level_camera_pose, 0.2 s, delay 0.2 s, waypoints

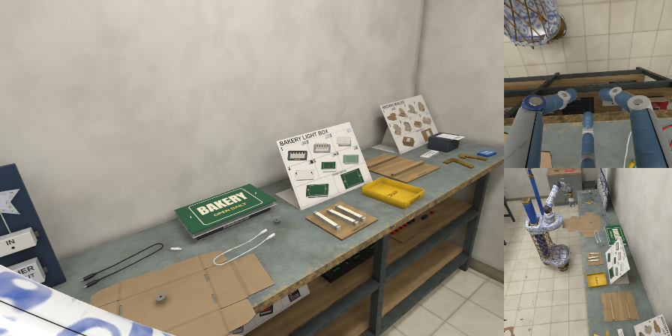R -528 543 140, -1 100 1, -100 -1 4, 39, tips 0 -27 146, 24 14 146, -24 14 146. Base. Camera 594, -4 36 93, 99 10 0
R368636285499600501400499504039t500500500i500500500m500500500 B500500500

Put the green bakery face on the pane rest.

R376635296498600495409500541040i501500500
